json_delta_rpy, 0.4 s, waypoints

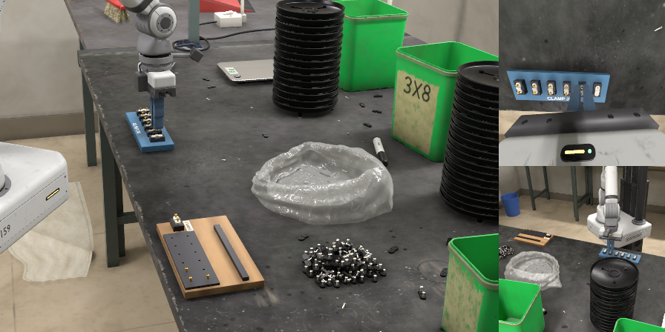R 290 349 805, 0 -1 -100, 69 -73 1, 5. Camera 919 -1003 1385, -27 87 -42, 95 31 3

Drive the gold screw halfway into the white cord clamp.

{"arm": {"position": {"x": 0.4, "y": 0.0, "z": -2.3}, "rotation": {"roll": 0.0, "pitch": 0.0, "yaw": -1.3}, "grip": 0.00}}
